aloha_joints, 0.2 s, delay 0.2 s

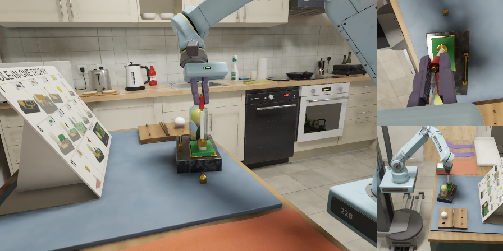R joints -3 41 -64 91 10 120 -14, 490 -220 185, 5 45 -89, 100 -10 0, 12. Torso joints 493. Base. Camera 669 316 279, -26 -93 -27, -96 28 -4
[-0.050, 0.708, -1.122, 1.585, 0.166, 2.088, -0.241, 0.16, 0.493, 0.000, 0.000, 0.000]

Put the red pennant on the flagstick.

[-0.051, 0.717, -1.122, 1.595, 0.181, 2.073, -0.243, 0.03, 0.493, 0.000, 0.000, 0.000]
